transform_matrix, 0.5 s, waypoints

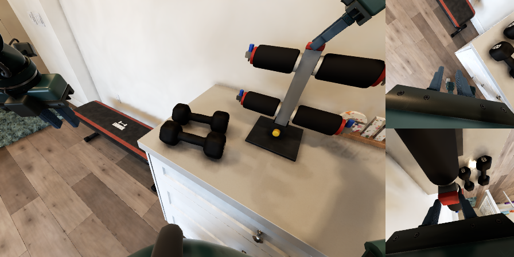R 545 -402 346, 40 40 -83, -74 67 -3, 44. L 447 257 210, 29 0 -96, 0 -100 0, 30. Base. Head -7 40. Camera 114 -10 441, 76 -9 -64, -12 -99 0
right matrix: -0.546 -0.738 0.396 0.545 -0.621 0.674 0.400 -0.402 -0.562 -0.028 -0.827 0.346; gripper: 0.044
left matrix: 0.958 -0.001 0.286 0.447 -0.002 -1.000 0.004 0.257 0.286 -0.005 -0.958 0.210; gripper: 0.030
base: 0.000 0.000 0.000
head: -0.120 0.699

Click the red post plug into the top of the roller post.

right matrix: -0.546 -0.738 0.397 0.537 -0.622 0.674 0.399 -0.409 -0.562 -0.029 -0.827 0.360; gripper: 0.056
left matrix: 0.958 -0.001 0.287 0.447 -0.002 -1.000 0.004 0.258 0.287 -0.004 -0.958 0.210
